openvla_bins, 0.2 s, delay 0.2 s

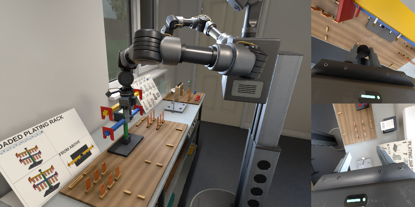R 54 -335 1377, -16 99 0, -93 -15 34, 76. L -133 74 910, 3 93 35, 12 -36 93, 32. Base. Camera 654, 1 -93 -36

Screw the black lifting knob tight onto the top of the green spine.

128 128 128 128 128 128 177 118 94 143 128 128 129 0 128 128 128
